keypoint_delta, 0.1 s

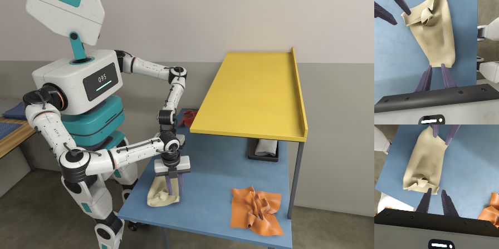R -112 783 779, -1 100 10, 100 0 9, 32. L -135 798 948, -1 100 -2, -96 0 28, 30. Base. Camera 841, -4 52 85, 100 9 0

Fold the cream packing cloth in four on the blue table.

R502514502500500495500500496 L498513496502500504502500504 B500500500
